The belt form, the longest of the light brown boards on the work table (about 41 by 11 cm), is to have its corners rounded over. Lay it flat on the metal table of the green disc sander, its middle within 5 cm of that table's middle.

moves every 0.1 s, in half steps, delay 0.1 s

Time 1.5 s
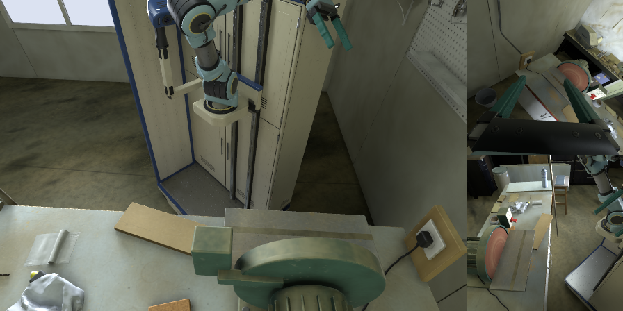C545 R574578434536552423423470444080e473557439

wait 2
R500508494501500501500
R501520484503502506500e499498504
R503534475506502508500e497494509
R501546467509504511500e496494510
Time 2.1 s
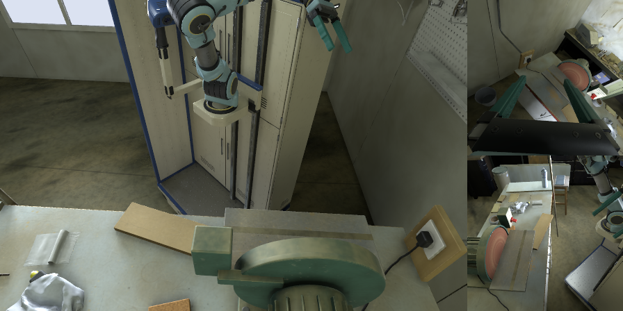C545 R574581432534554423424468444080e473557440

R498560456511506514500e494494511
R494572446513506515500e493494513
R484584436517508517500e492494514
R473594428520510517500e490492516
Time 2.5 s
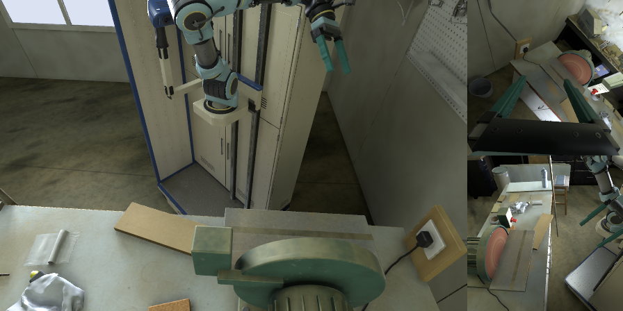C545 R574593423526562426425465444080e472556442

R460600424521512515500e489492517
R446604421524516513500e489492517
R432606418527520510500e489492520
R416606417527522507500e487492521
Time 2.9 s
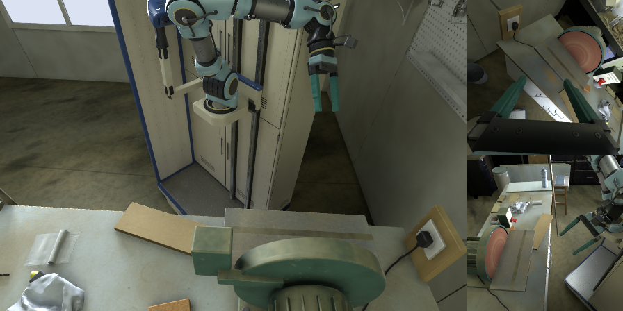C545 R566615406511576436423465446080e470554446

R400602419525526503500e485492524
R385596423523528497500e483490526
R374588429521530493500e485490527
R362578434518534490500e486490528
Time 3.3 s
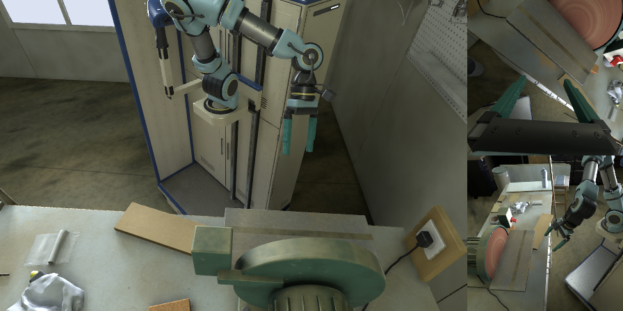C545 R545638388498587451415473455080e467552450

R355568442514536489500e489490528
R350558450507536487500e490490530
R347546459501538487500e490490530
R344534467499538487500e492490528
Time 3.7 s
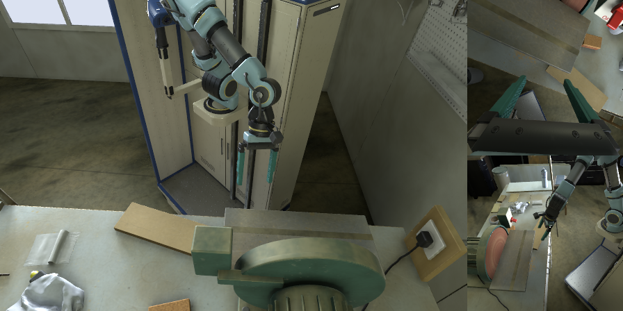C545 R514654375495592462404485477080e464550456

R346526477496536487500e495490528
R351518485493534490500e496492527
R360510494490532493500e497494525
R371502499490530496500e499494524
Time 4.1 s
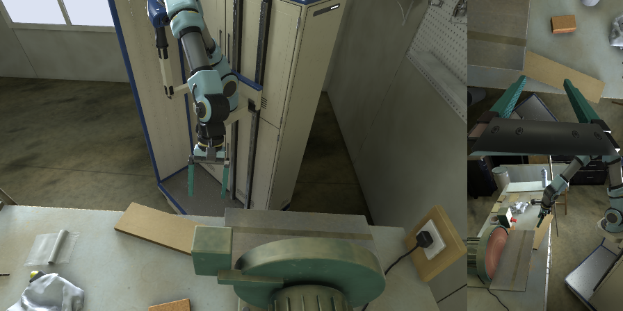C545 R481660369493592462400495505080e462548462

R385498505489526497500e500494520
R404496506490522499500e502494516
R422496508492518500500e503496511
R445496507494512500500e503496508
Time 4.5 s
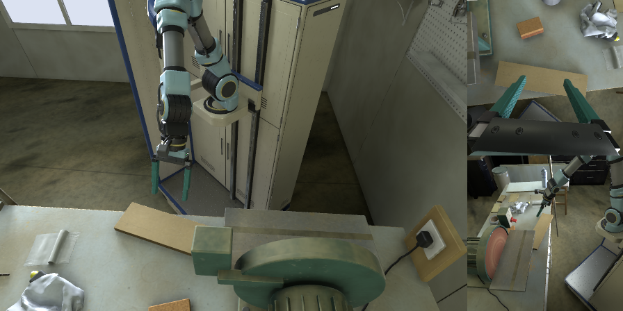C545 R456661369488589457403499525080e461547467

R466496506497506500500
R484496504
R496498501499502501500
hold
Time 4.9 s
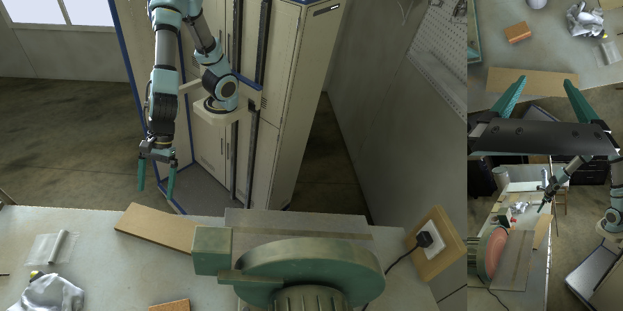C545 R447660370486588455405500531080e461547468

R503498500500500500500
hold
R500514492
R503534480
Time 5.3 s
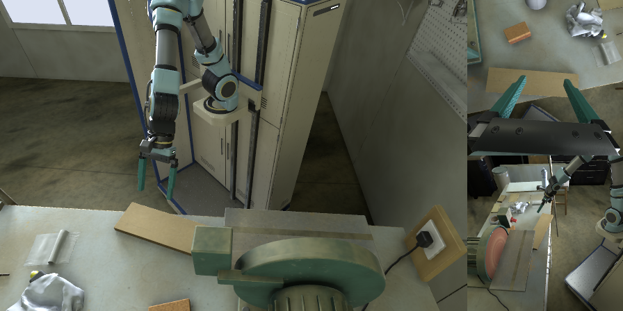C545 R448660370485588455405500531080e461547468

R507558465
R510576453
R512586448
R511586446
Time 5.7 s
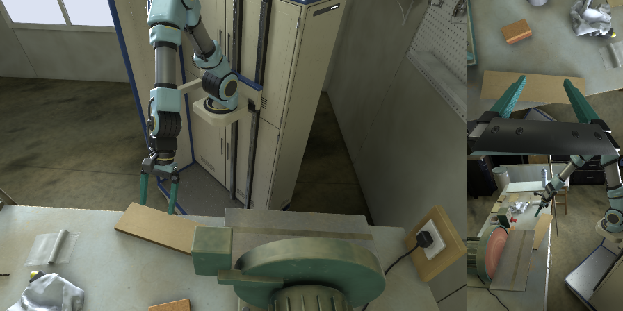C545 R449673363485588455405500531080e460552455

R508576455
R507560465
R504534479
R501510490
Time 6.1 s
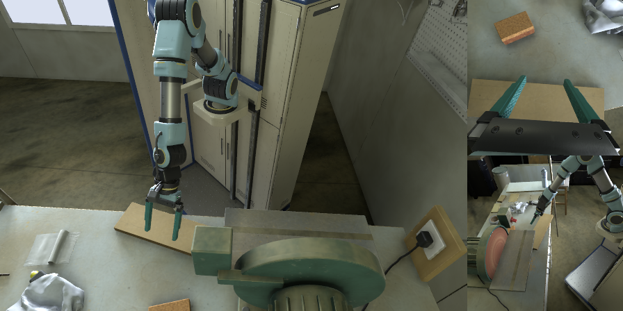C545 R451690353485588455405500531080e466561436

hold
hold
R500498503500498500500
hold
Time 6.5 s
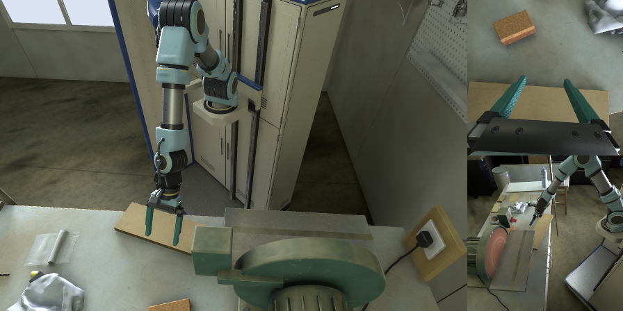C545 R451691351485588455405500531080e468562434

R499504499
R501524490499500499500
R503546483
R506560480497500500500e617554424
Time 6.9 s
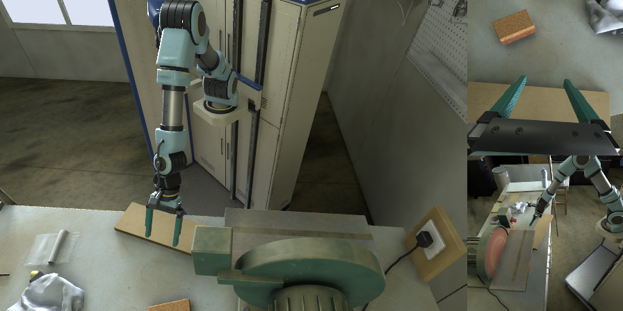C545 R451694351486588455405500530080e471564431

R503560480
R501548490497498503500
R503536508499496501500
R516520527499488501500
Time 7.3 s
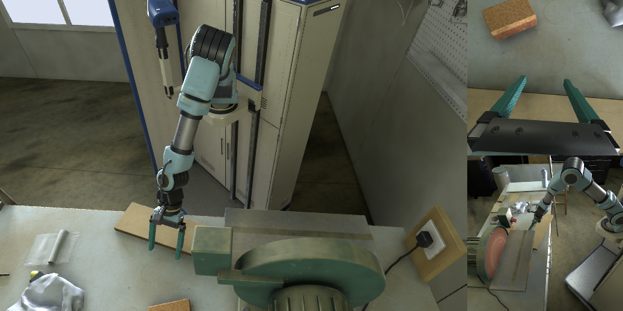C545 R452707348486587453404500529080e492577416

R523506545499480501500
R530498558500474500500
R533500563501474501500
R529502554501476501500
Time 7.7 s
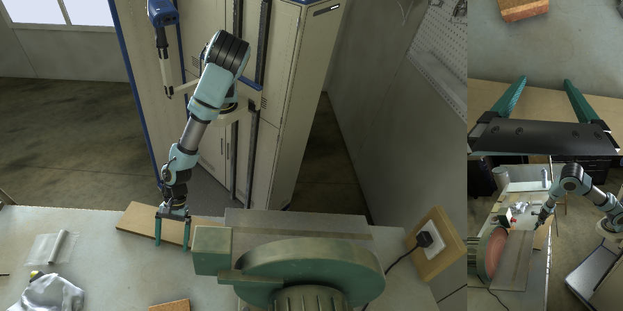C545 R456709356492587451401500517080e497576417

R523504542501482501500
R510502524501490501500
hold
hold
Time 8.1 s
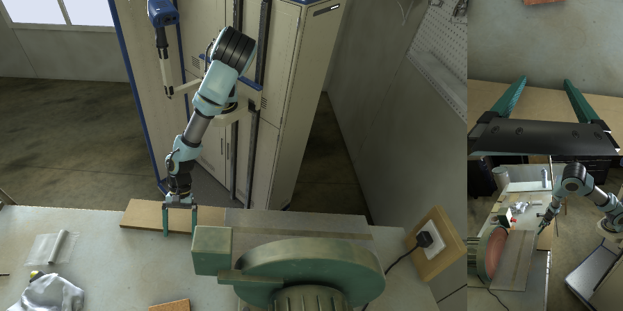C545 R461709364498587450400500504080e501575418

R500480500501500499500
R501462496499502499500
R504460490494506497500
R510474487491512494500
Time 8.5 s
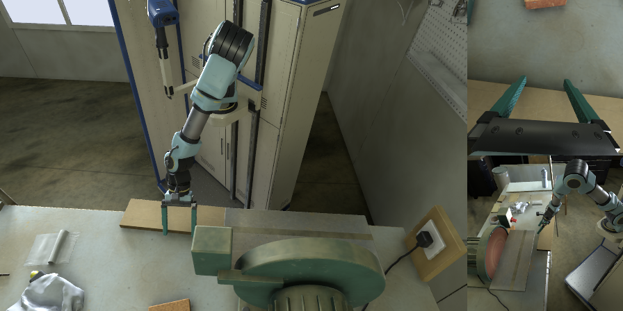C545 R461705363498587450400500505080e499572421

R514482480484518490500
R518484476479522487497
R517482477476526487500
R517482480476526487496
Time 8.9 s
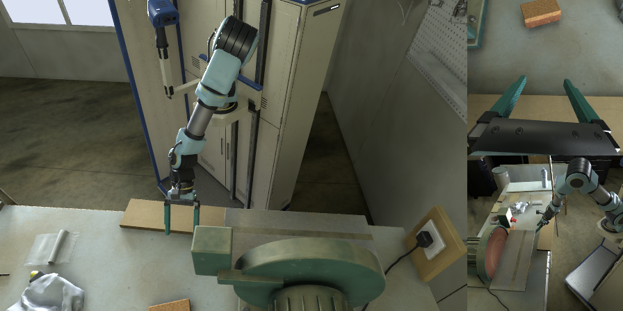C545 R464700359497581441402508517079e503571423

R520484483476524487500
R518484487474524486500
R517484489474524486500
R518486493474524486497
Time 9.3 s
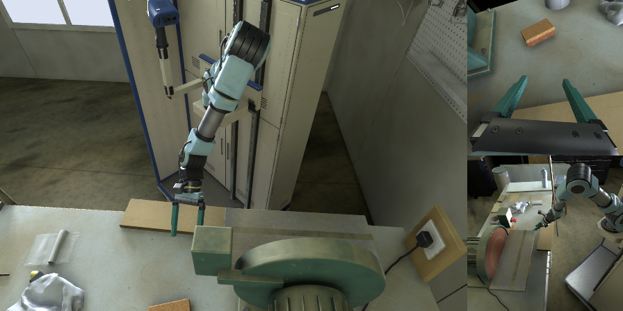C545 R468697355492570429408523532075e510574422

R518486496474522486500
R516484501474522486500
R517486506473522485500
R517486508473522485496
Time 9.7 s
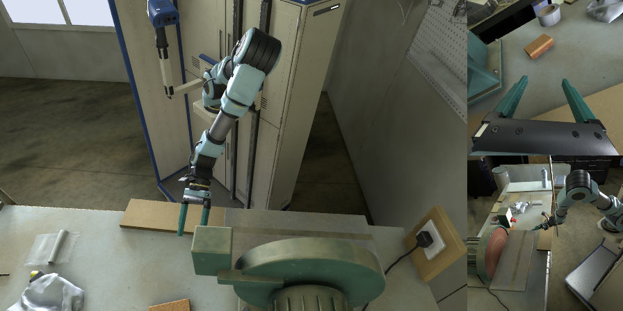C545 R471694354485556419418539542072e517577421

R516486510472520486500
R516488515472520486500
R516488521472520486500
R514490525472520486496
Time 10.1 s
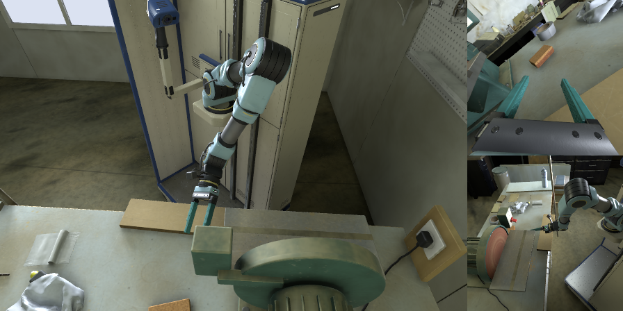C545 R475691357477541412430557544068e524583420

R511490528472520486500
R510492532470518487500
R510494538470518487500
R510494544470518487496e525546489
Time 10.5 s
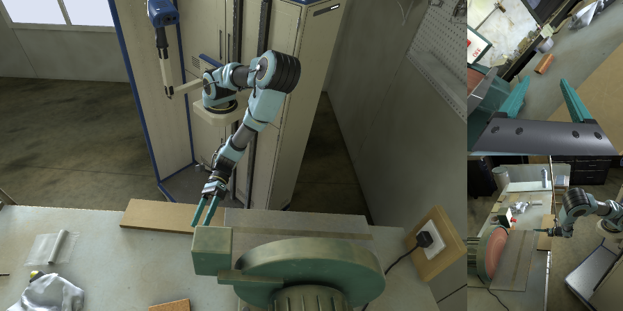C545 R478689363467524409443572540064e531590418

R507496549469518489500
R505500555467516487497
R502504561469516486500
R498508565469516486496
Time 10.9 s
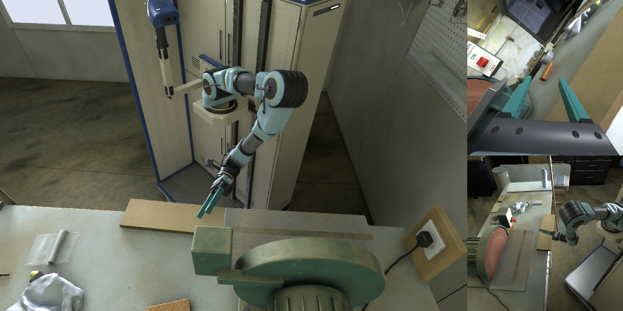C545 R479689374457507410456585528057e537601415

R492516571470514485500e547584498
R485526578470512482496e567600512
R474536575472508478500e567616521
R461548568477504472500e547614515
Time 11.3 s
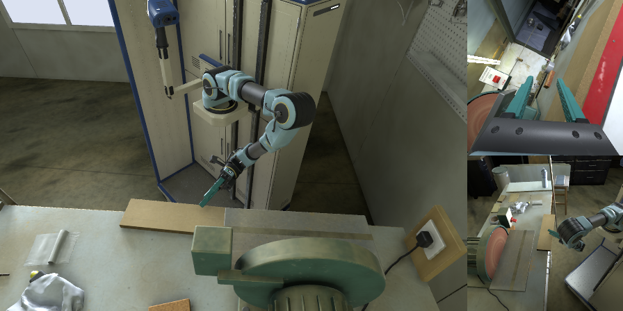C545 R478692389448493415469594512049e547619415

R451558550486500469500e511602497
R446560529493496468497e490592490
R452552512497494472500e483572489
R466536503500494480500
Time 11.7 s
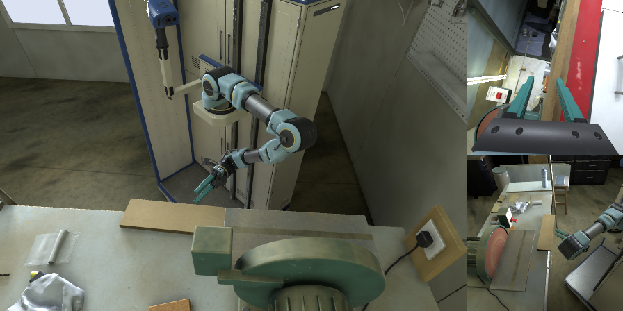C545 R468704400446495416490600500046e552643416

R482520502501496490500
R493508501501498496500
hold
hold
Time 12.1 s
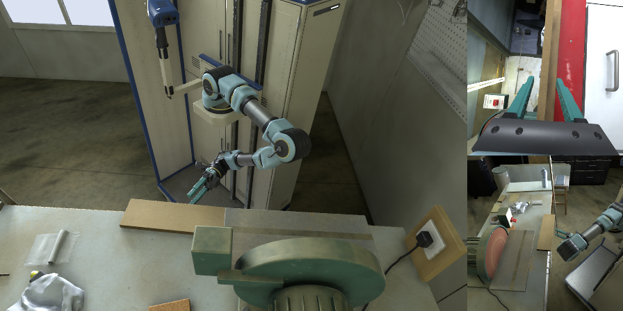C545 R463709400449500414500600500046e549650414

hold
hold
R497498486500500500496
R496496473500500500493
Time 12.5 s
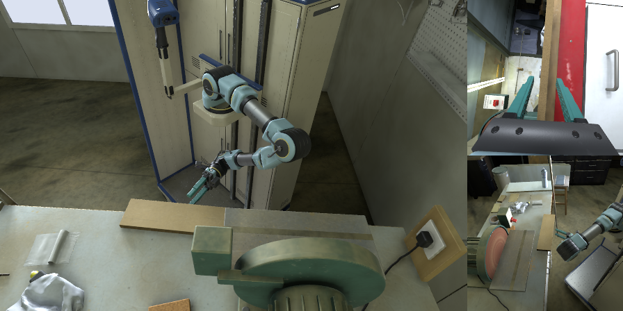C545 R463709400449500414500600500046e549649414

R494494466
R494494466500500500497
R493496468
R494496472
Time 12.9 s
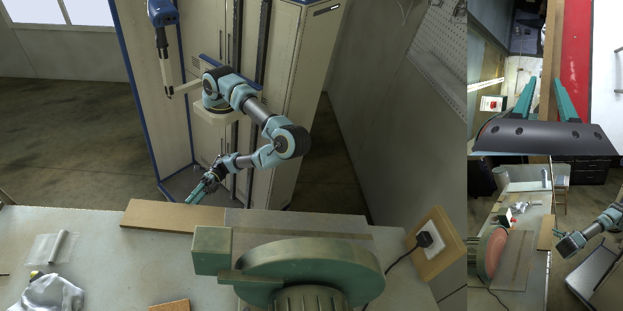C545 R462709392449500414500600500036e547644413

R497498483
R499498496
hold
R501498501500500500464
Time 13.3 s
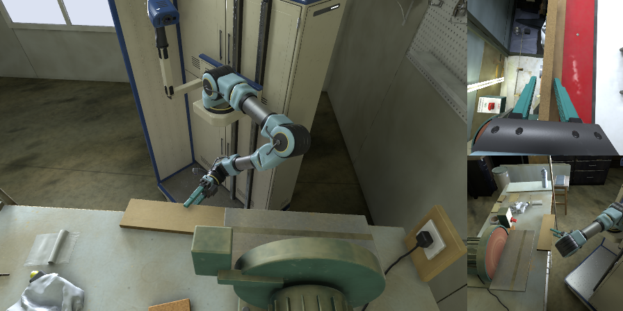C545 R461708390449500414500600500036e547643412

hold
hold
hold
hold
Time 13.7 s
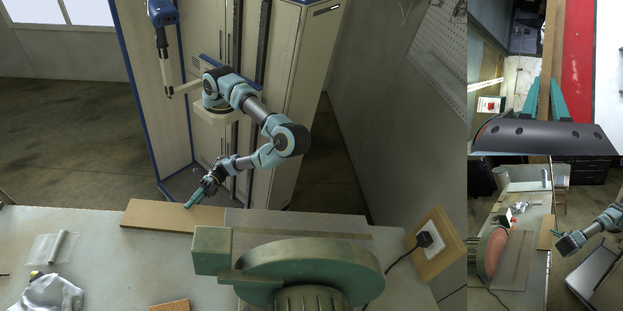C545 R462709390449500414500600500019e547643412

R497494500
hold
hold
hold
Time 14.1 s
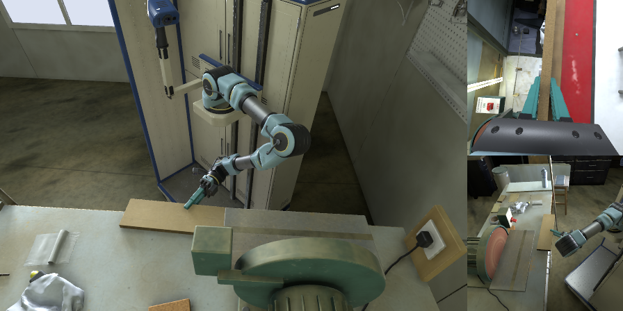C545 R461709390449501414501600501019e547642412

hold
hold
R499494501
hold
R499494501
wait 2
R501476501
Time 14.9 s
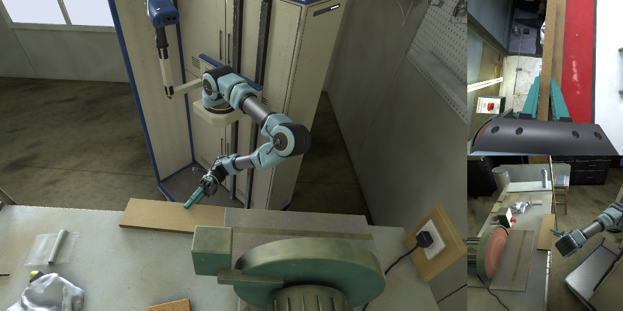C545 R461708390449501414500600501019e547642412

R503458503496498501500
R509458506493498504500
R518472504487496507500
R538482507482496510500
